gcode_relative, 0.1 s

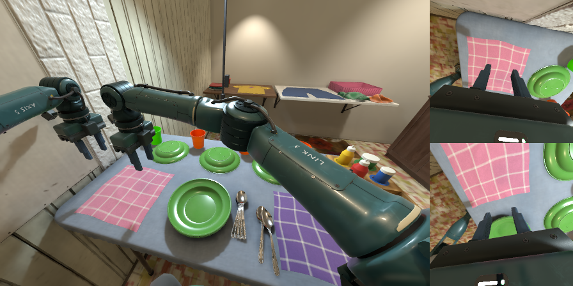R 517 91 167, 0 -1 -100, 83 -56 0, 44. L 620 258 170, 0 1 -100, 84 -54 -1, 44. Base. Camera 114 -25 470, 80 -24 -55, -29 -96 0

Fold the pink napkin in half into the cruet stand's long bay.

T1 G91 G1 X0.5 Y1.9 Z-10.9
T2 G91 G1 X0.2 Y0.9 Z-10.9
